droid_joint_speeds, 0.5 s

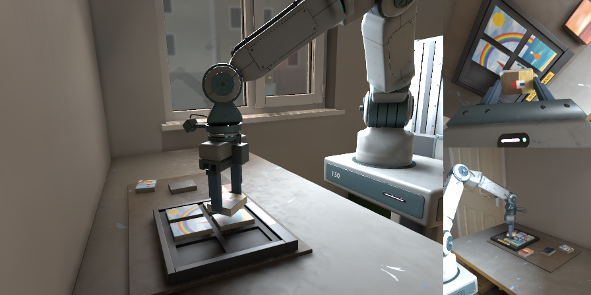R joints -42 45 -45 94 36 57 35, 596 106 78, 0 -1 -100, -77 -64 1, 67. Torso joints 507. Base. Camera 757 583 291, -30 -93 -21, -95 32 -5

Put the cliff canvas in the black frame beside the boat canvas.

[-0.24, 0.09, -0.13, -0.03, 0.14, 0.05, 0.84, 0.42, 0.000, 0.000, 0.000, 0.000]
